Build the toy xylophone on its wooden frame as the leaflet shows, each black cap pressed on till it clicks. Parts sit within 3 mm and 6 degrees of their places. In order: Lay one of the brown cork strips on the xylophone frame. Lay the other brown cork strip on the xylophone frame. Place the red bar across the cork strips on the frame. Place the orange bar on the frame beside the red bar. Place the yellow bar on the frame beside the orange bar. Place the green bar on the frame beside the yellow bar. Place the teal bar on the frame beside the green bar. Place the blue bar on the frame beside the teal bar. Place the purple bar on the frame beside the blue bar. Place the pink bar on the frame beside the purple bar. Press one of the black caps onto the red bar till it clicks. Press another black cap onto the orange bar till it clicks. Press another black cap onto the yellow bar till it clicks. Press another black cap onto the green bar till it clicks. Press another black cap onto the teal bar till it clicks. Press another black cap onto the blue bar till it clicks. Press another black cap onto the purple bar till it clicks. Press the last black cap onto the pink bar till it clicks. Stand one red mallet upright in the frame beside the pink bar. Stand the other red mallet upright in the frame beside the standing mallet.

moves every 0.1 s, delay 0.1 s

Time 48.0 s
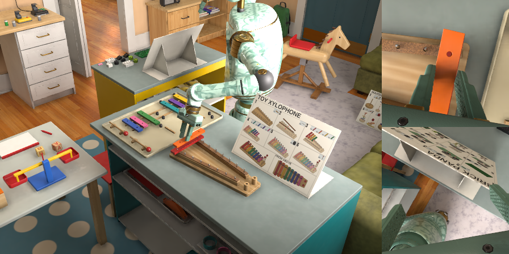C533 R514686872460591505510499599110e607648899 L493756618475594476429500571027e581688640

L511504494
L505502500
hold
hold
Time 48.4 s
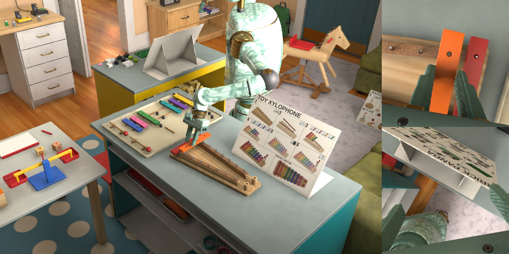C533 R514686872460591505510499599110e607648899 L498758613476594476429500570027e585688641

hold
hold
L501500504
hold
L501500503
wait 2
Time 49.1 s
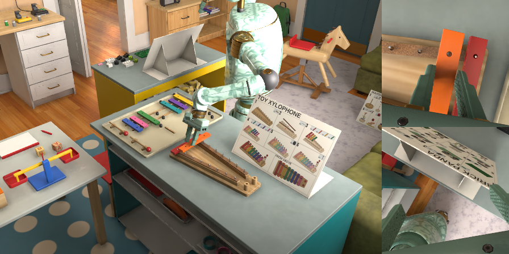C533 R514686872460591505510499599110e607648899 L498758613476594476429500570027e584688641

L501503503497500501500
L500505503495500503500
L501504503
L502502504499500501500
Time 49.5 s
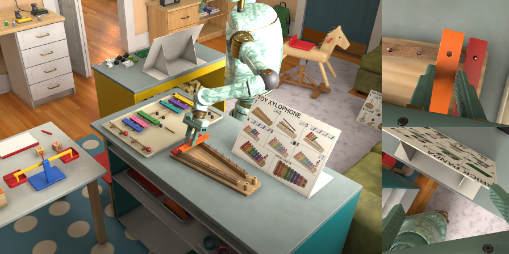C533 R514686872460591505510499599110e607648899 L497759613473592472429501570027e585688641

hold
hold
L501503502
L501505502501500501500
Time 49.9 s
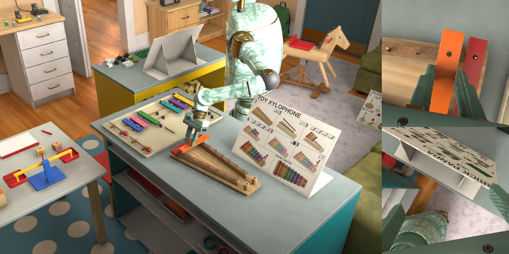C533 R514686872460591505510499599110e607648899 L497759614473592471429501570027e585688642

L501506503
L502507503
L502510503
L502512503
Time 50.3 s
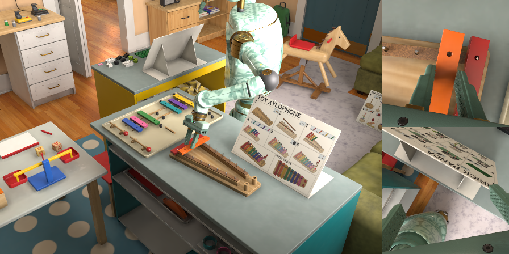C533 R514686872460591505510499599110e607648899 L497762614472592472429500570027e585689641

L502512503
L502509503
L502505503
hold
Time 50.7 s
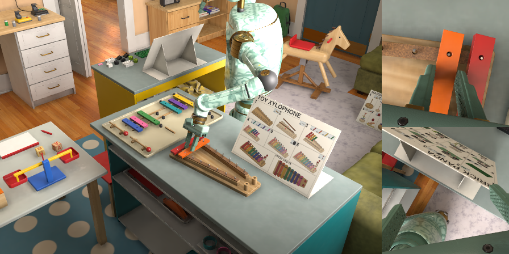C533 R514686872460591505510499599110e607648899 L497766613472592471429500570027e583689641

hold
L501500502500500500500
hold
hold
hold
L502499502
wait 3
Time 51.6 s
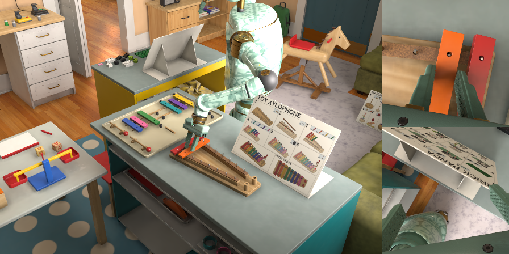C533 R514686872460591505510499599110e607648899 L497766613472592471429500570027e583689641

L501500503500500500510
L501500503500500500509
hold
L502494505
L503485508
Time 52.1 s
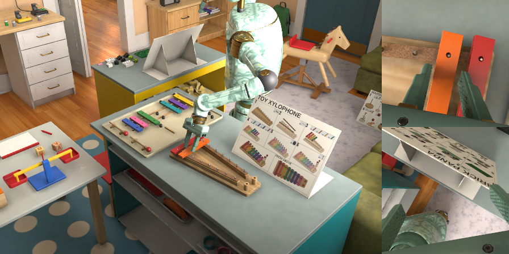C533 R514686872460591505510499599110e607648899 L497766613472591471429500570036e583689641

L502482518501504499500
L499485533502511498500
L498491540502516498500
L498495538502519498500e488500497
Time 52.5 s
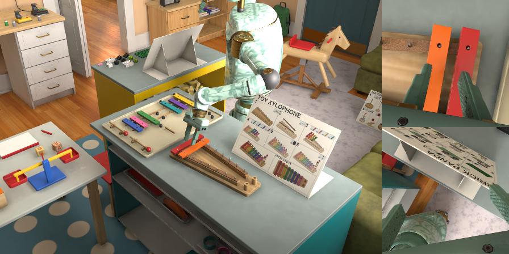C533 R514686872460591505510499599110e607648899 L497759620471592474434500575036e586687642

L498498535502520497500e489503497
L499500535502520497500
L499501535501519497500
L499500535501519498500
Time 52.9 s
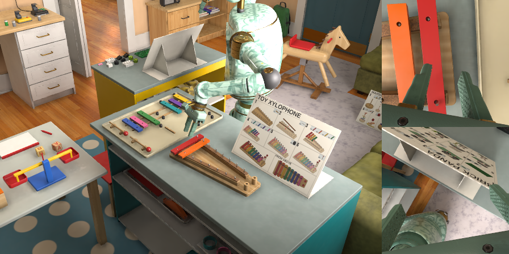C533 R514686872460592505510499599110e607649899 L495758634469594485457500590036e586687642

L499501535501519497500
L499501534501519497500
L499501534501519497500
L500501535501520497500
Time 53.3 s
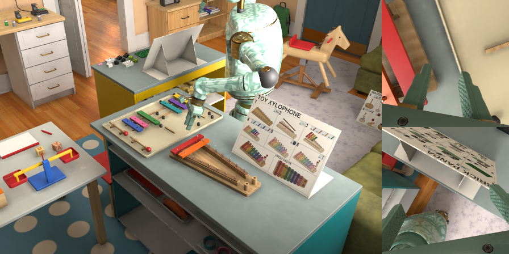C533 R514686872460591505510499599110e607649899 L494758648469595494483501599036e583685641

L500501534501519497500
L500501534500519497500
L500501533500519497500e475504496
L500501534500520497500
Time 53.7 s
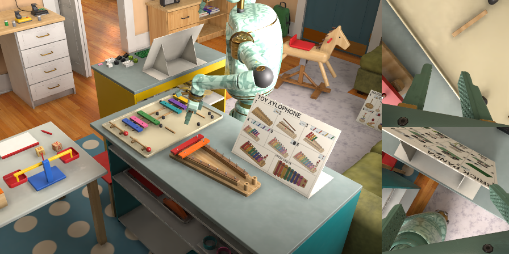C533 R514686872460591505510499599110e607649899 L494758662473596503511500599036e577684640

L500501534499519497500
L500502534499519497500
L499501533499519497500
L501501533499519497500
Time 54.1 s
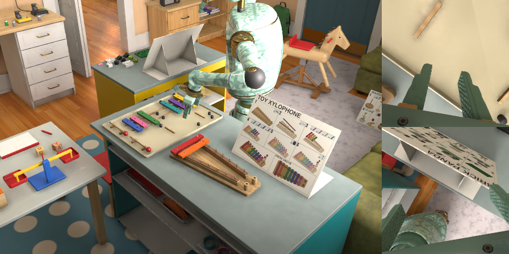C533 R514686872460591505510499599110e607648899 L493758675478597509539500592036e568684639

L501501534499519497500
L500501535498520497500
L499501541498517498500
L499501550499512498500
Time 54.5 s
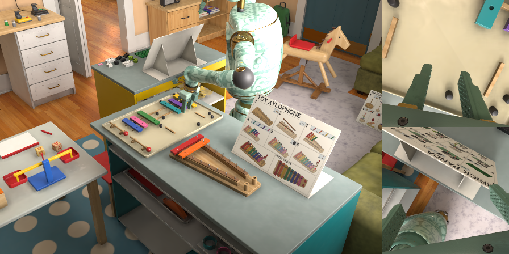C533 R514686872460591505510499599110e607648899 L493758688486598512563500578036e556685639

L498502556500506499500
L497502559e449503517
L497502559e449503522
L497502559e451504526
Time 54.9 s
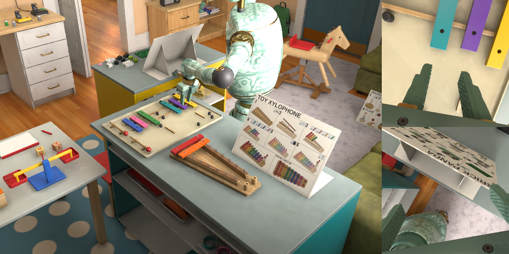C533 R514686872460591505510499599110e607648899 L491759710488598513571500570036e533686645

L497506558
L497510556
L499514545
L499517530
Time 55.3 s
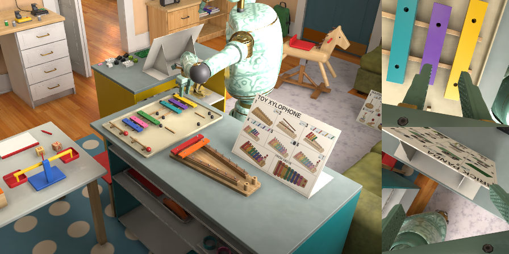C533 R514686872460592505510499599110e607648899 L490760731488599512571500570036e509689661

L500514516
hold
L502502503
L502501502
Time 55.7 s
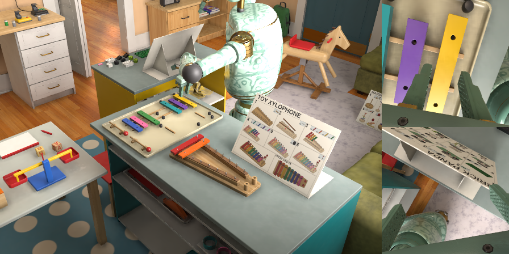C533 R514686872460591505510499599110e607648899 L489766741488599512571500570036e503693669

hold
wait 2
L502501501
hold
hold
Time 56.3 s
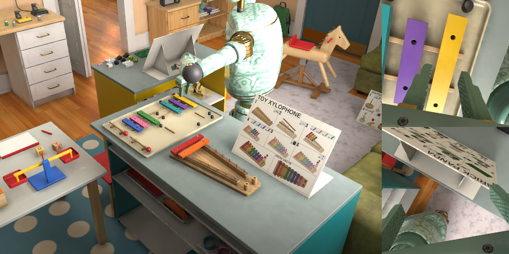C533 R514686872460591505510499599110e607648899 L489766741488598513571500570036e503693668

L502502502
L502507501
L503513501499501499500
L503518501499502499500
L503520501
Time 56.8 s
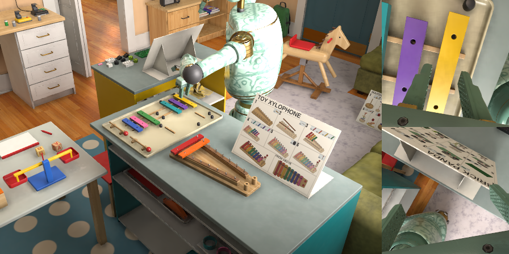C533 R514686872460591505510499599110e607648899 L489769741489599513572499570036e504695669

L503518502
L502513502
hold
hold
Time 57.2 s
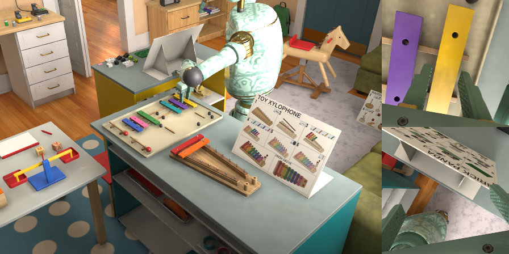C533 R514686872460591505510499599110e607648899 L490776741489599512573499569036e504699669

L502501502
L502501502500500500464
hold
hold
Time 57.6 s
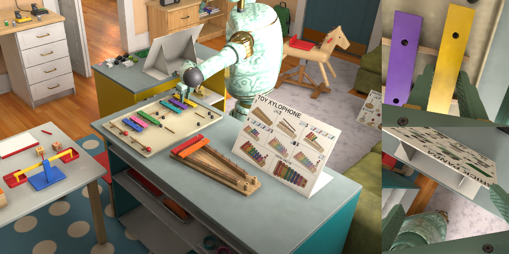C533 R514686872460591505510499599110e607648899 L490776741489599513572499569027e504699669

hold
L502494501
L502484501
L501473495500499500500
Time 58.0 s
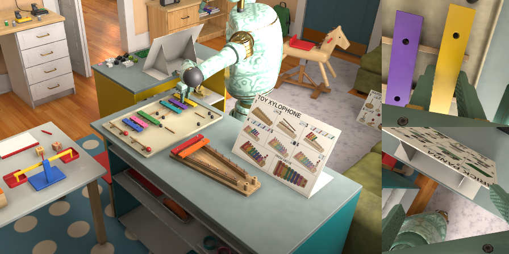C533 R514686872460591505510499599110e607648899 L490775741489599513572499569027e504699669

L501467483500496500500
L501469470500492500500
L500478460499487500500e543481459
L500487455499483500500
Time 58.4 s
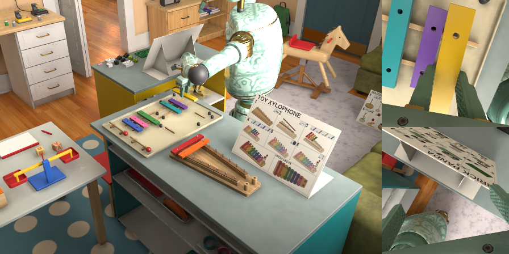C533 R514686872460591505510499599110e607648899 L489761731487598512567499575027e510691661

L500493454499482499500
L500497454500482499500
L500499453499481500500
L501499453499481500500
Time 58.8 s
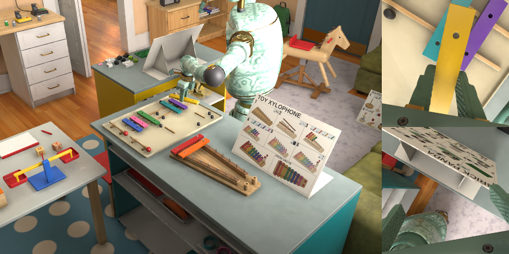C533 R514686872460591505510499599110e607648899 L489758711486599509545498589027e527687648

L501499454499482500500
L502499454499482500500
L504500454499482500500
L506499454500482500500
